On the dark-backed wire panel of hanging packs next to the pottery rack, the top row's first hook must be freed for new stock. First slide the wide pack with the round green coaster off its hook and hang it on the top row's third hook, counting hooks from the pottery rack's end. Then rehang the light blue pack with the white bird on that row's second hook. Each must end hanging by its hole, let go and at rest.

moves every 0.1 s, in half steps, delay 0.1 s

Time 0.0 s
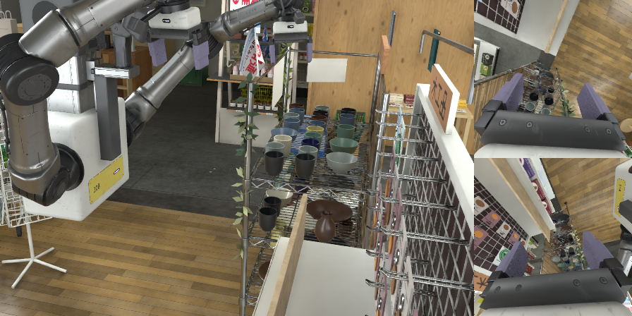C522 R473552504511599511411504546094e405550468 L541568607507594468400508500094e474561657

hold
B504500505
B513500518
B525499536
B536499552
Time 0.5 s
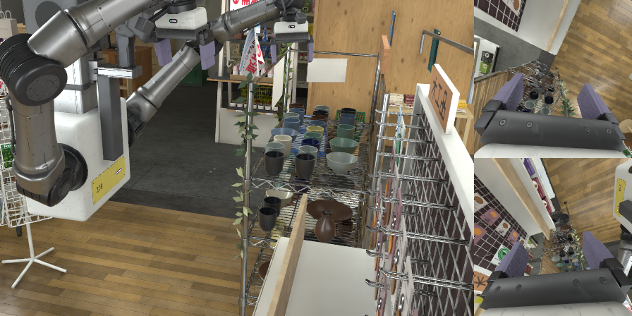C522 R481553507510599512409504542094e415550468 L544569613509594468400508496094e475561660

B544497563
B549495569
B548493568
B543491562
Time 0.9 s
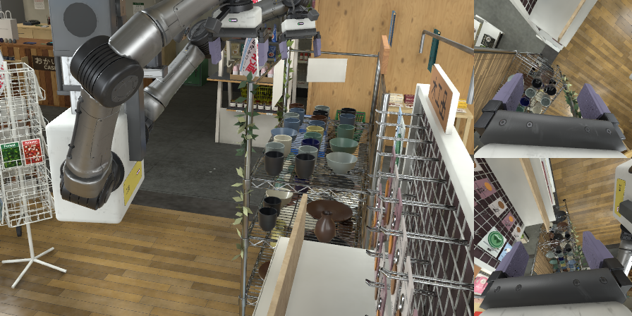C522 R511552520508599513403505524094e454550470 L554568637515594471403508477094e476561670

B534491551
B524493536
B511496517
hold
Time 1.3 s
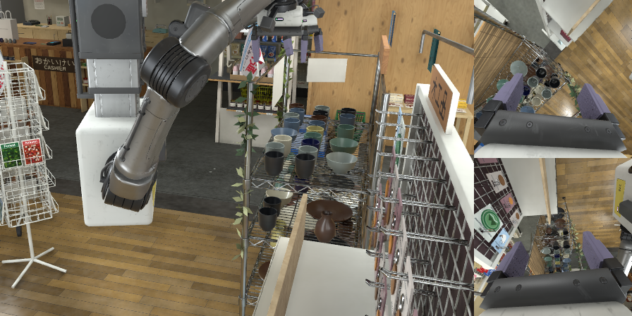C522 R528552529506599514401504513094e476550472 L557568649518594472406508466094e476561673

hold
hold
hold
hold
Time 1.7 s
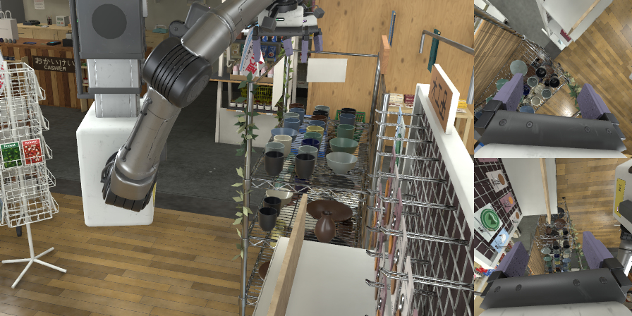C522 R527552528506599514401504513094e475550472 L556568649518594472406508467094e476561673

R534514497503500492460
R569528494505500484460
R593538493506500480460
R599538491508502479500e531520495
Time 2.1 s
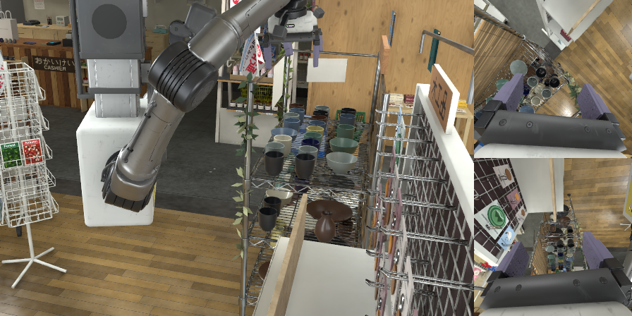C522 R538557527515597517402513513086e480553471 L556568649518594472406508467094e476561673

R601540491508502477460e539528492
R601538491508500477460e547536488
R601538491508500477462
R601538491508502477500
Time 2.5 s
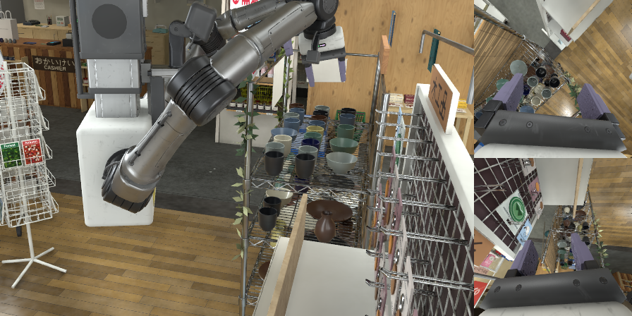C522 R559565526530593522405527515050e489559469 L556568649518594472406508467094e476561673

R601540491508502477500
R601538491508500477500
R601538491508500477500
R597536491506502476500
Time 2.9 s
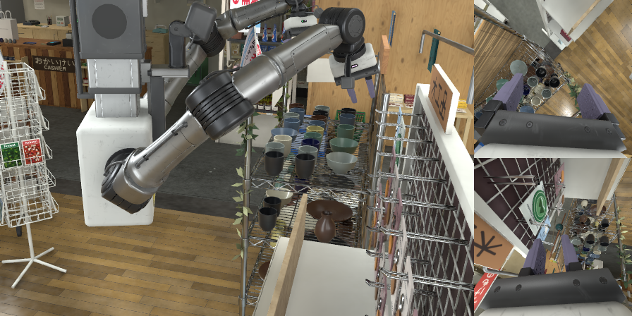C522 R580573524544585527410541518030e497566470 L556568649518594472406508467094e476561673

R585532494506502478500e529524509
R567524494506500482500e521518508
R542514498
R522508498503500494500
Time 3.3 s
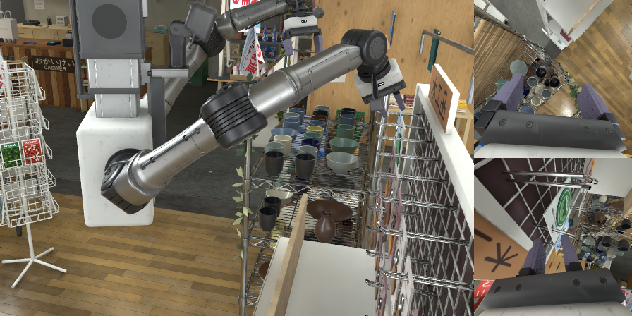C522 R595579522554579530416550520030e503570471 L556568649518594472406508467094e476562673

R508502501
R504502498
hold
R502500500
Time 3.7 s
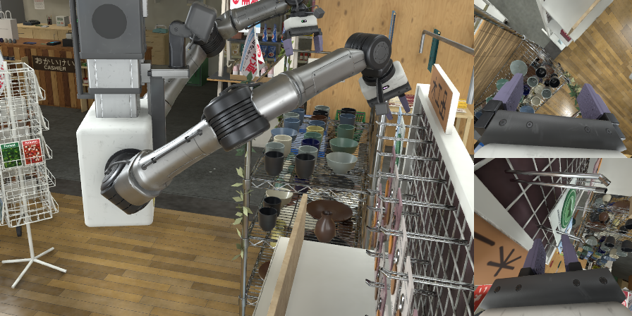C522 R596579522555578530416551520030e503571471 L556568649518594472406508467094e476562673

hold
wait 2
R508514499501500508500
R516530497504500518497
R522544496506500525500
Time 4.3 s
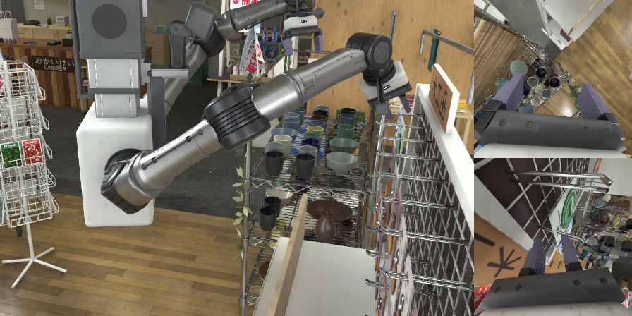C522 R597581522552580531415548520030e506572473 L556568649518594472406508467094e476562673

R520548496506500525500
R516546495504500518500
R512538499503500512500
R506522501501500506497
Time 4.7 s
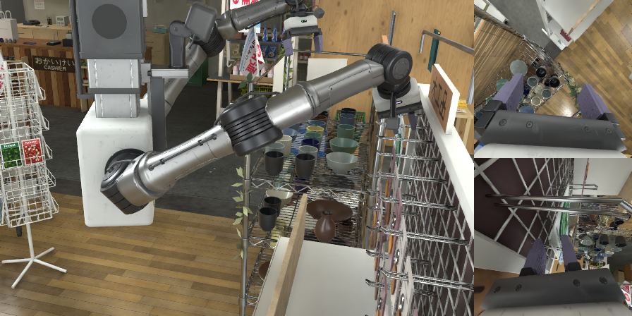C522 R601590521539585534408534522027e511577477 L556568649518594472406508467094e476562673

R502510500
R500502498500502502497
hold
R502500500500500500497
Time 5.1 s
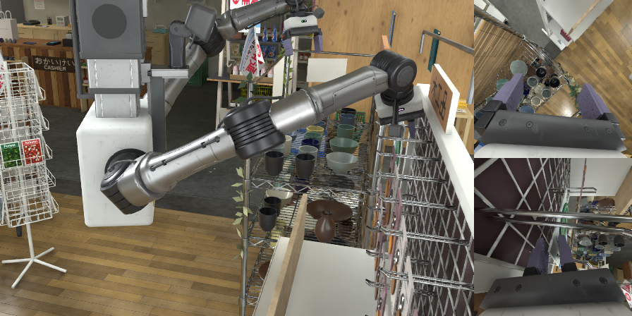C522 R601592521537586534408531523021e512578477 L556568649518594472406508467094e476562673

R500500500
R500500500500500500497
hold
R500500500500500500497
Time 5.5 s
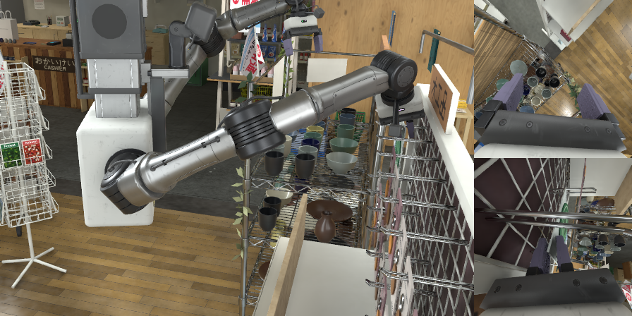C522 R601592521537586534408531523015e512578477 L556568649518594472406508467094e476562673

hold
R500500500500500500497
R500500500
R500500500500500500497
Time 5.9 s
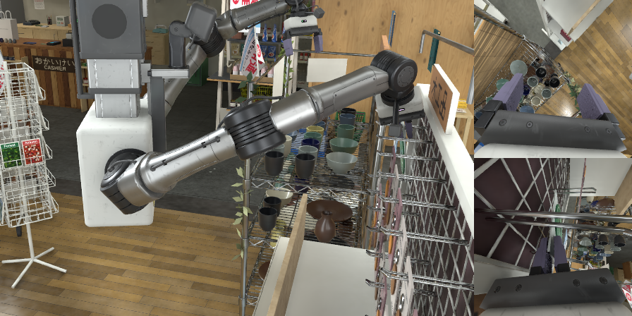C522 R601592521537586534408531523008e512578477 L556568649518594472406508467094e476562673

hold
hold
hold
R500500500500500500497
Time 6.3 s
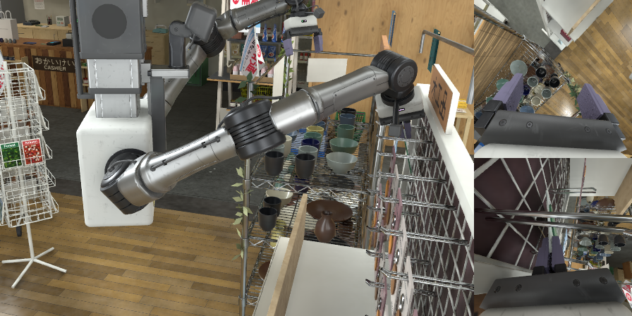C522 R601592521537586534408531522003e512578477 L556568649518594472406508467094e476562673

hold
hold
R488498503503500508506
R473496506504498518500
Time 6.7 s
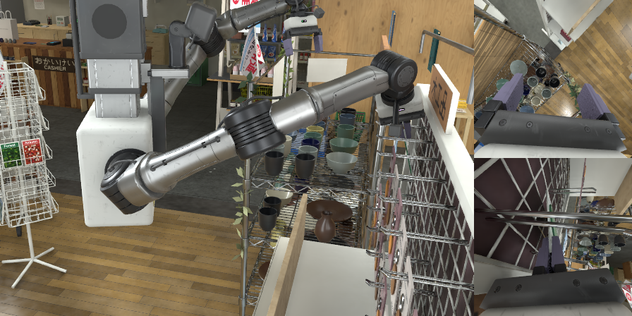C522 R601592521537586534407530523002e512578477 L556568649518594472406508467094e476562673

R463496509506498525500
R459498510506500525500
R455500512506500523500
R453498512506500523500
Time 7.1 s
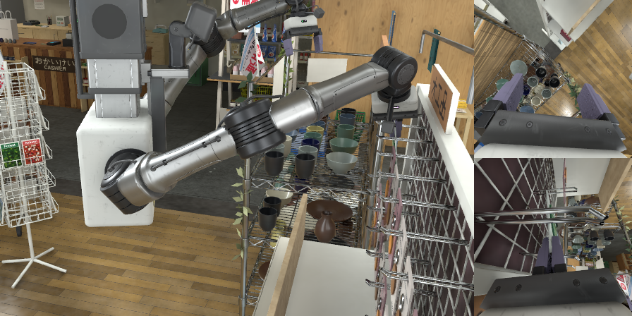C522 R594592523522590538404514523003e511577477 L556568649518594472406508467094e476562673

R455496512505500516500e485488485
R457492510503500510500
R455494510
R455498506
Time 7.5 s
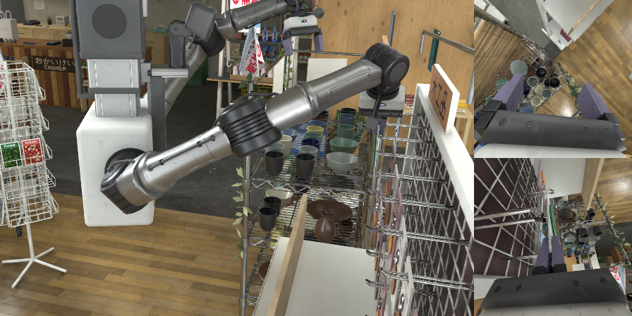C522 R584591525513590541403503523003e508575473 L556568649518594472406508467094e476561673

R455500484
R456498456
R461498426500500500500
R468500407
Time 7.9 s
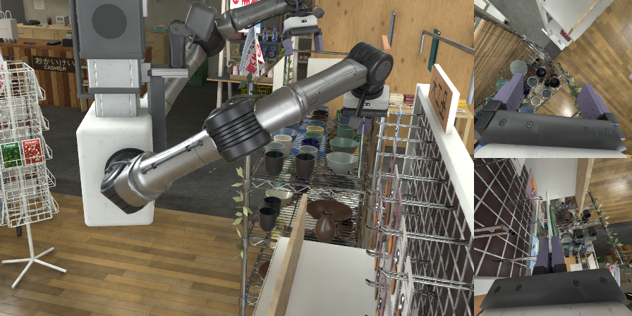C522 R575591520513590541403504523003e501576462 L556568649518594472406508467094e476561673

R481502404e465516449
R492500417
R511498445
R523498470
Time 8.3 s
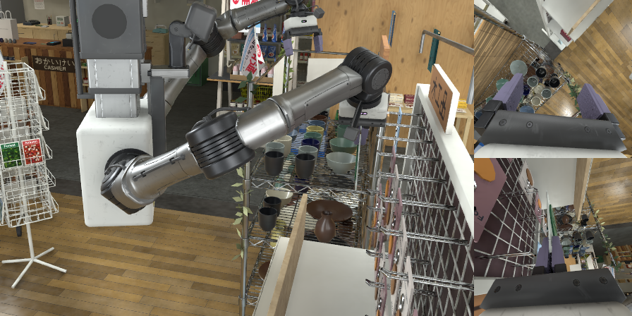C522 R572591502513590541403504523003e496579454 L556568649518594472406508467094e476562673

R519500492
R508502499
hold
hold
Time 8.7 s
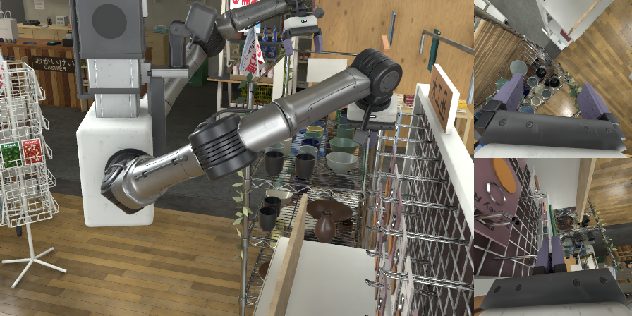C522 R575591500513591540403504523003e497579455 L556568649518594472406508467094e476562673

R512498497
R527500494
R537504491500500498500
R541508490499500494500
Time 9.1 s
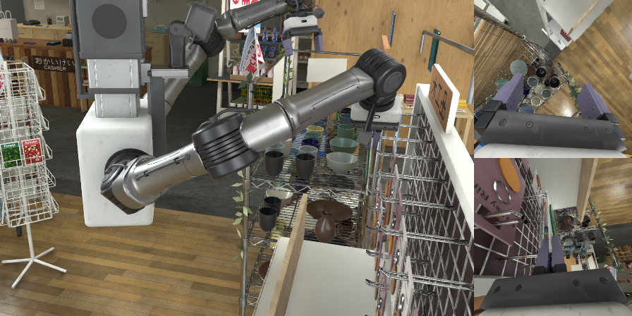C522 R578591499513591540403504523003e500580458 L556568649518594472406508467094e476562673

R549506486497500488500
R556502485496500482500
R554502485494500479500
R543504488494500479500
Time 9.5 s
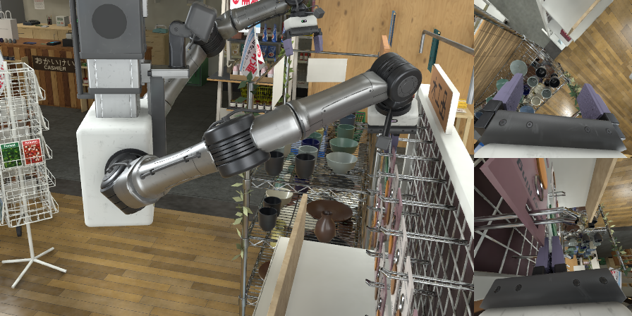C522 R588592496521590539404513523003e505581463 L556568649518594472406508467094e476562673

R525502492
R508500497
hold
hold
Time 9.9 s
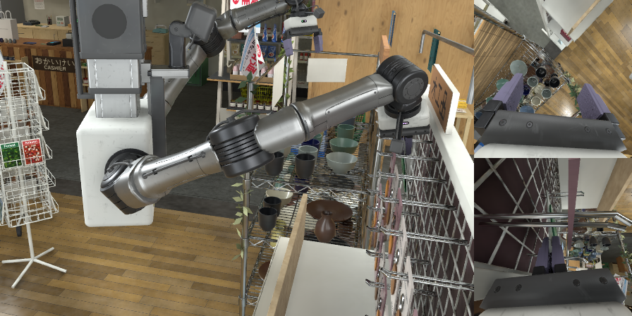C522 R593592495528589537405521522003e506581463 L556568649518594472406508467094e476562673

hold
hold
R498500500
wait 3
R500500500500500498519
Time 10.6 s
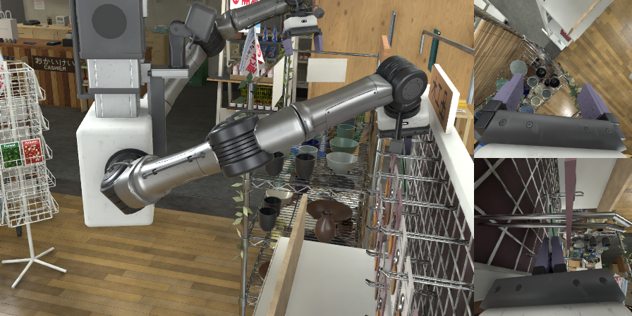C522 R593592495528589537405520522003e505581463 L556568649518594472406508467094e476562673

hold
hold
hold
hold
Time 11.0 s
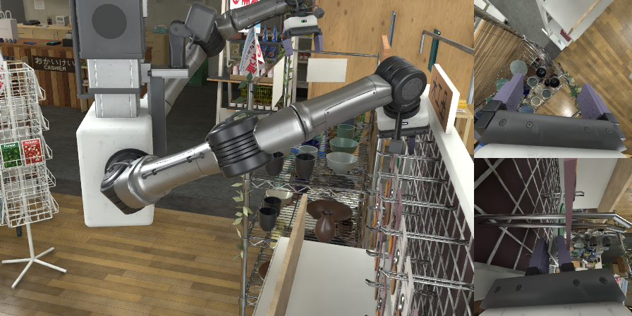C522 R593592495529589537405521522022e505581462 L556568649518594472406508467094e476562673

hold
hold
hold
hold
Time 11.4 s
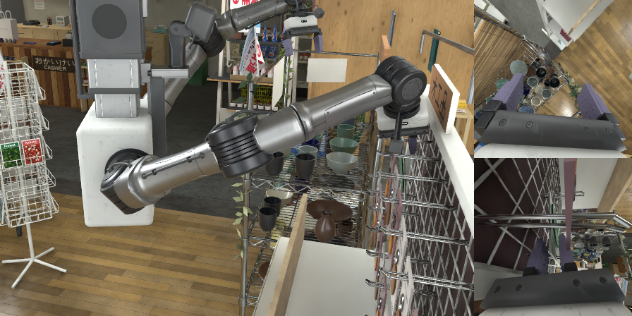C522 R593592495528589537405521522022e505581462 L556568649518594472406508467094e476562673

hold
R490462499492492497500e495476516
R480430500482484494500e493458531
R480432520477476490500
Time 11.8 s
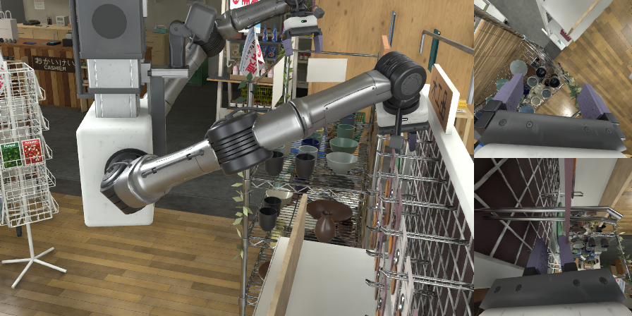C522 R591585495529590533404524516022e504577465 L556568649518594472406508467094e476561673

R486466541475474490540
R491484555473474489540
R493486560473474487540
R493488560473472487540
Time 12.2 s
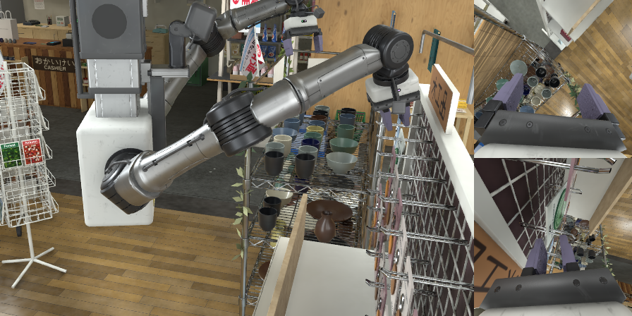C522 R588580505531593522406533493034e504572471 L556568649518594472406508467094e476561673

R493488560473472489540
R495490558473474489540
R497492558473474489536
R499492556473472487500e499478538
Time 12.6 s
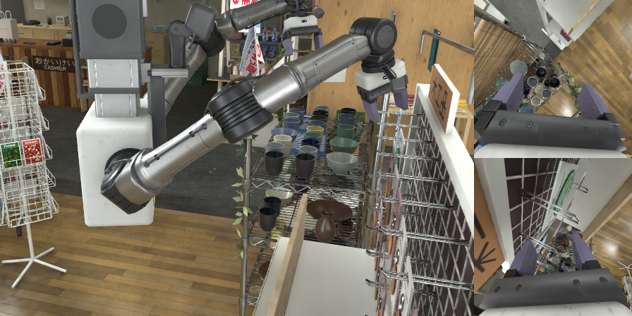C522 R587578517535593510412536468070e505568478 L556568649518594472406508467094e476561673

R503494555475472488500
R505496553475474490500
R507500551473474489500
R509500551473474487500
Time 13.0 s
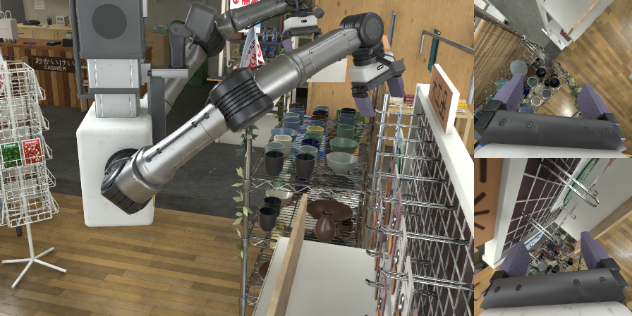C522 R588577528542591499424534445088e505565487 L556568649518594472406508467094e476561673

R512502549473474487500
R514504547473474489500
R516506546473472489500
R518508546475472490500
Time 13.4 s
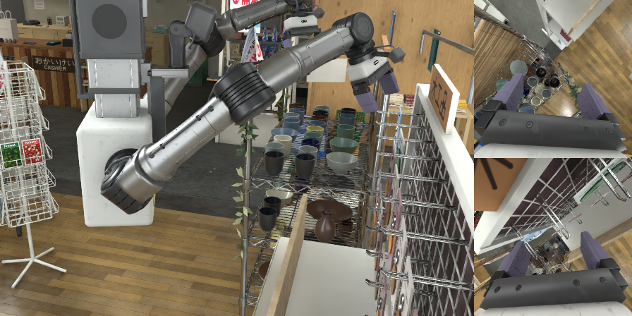C522 R591578538550586491439527426088e507564494 L556568649518594472406508467094e476561673

R520508546475474488500
R522510546473474487500
R522510544473474487500
R522510544473474489500
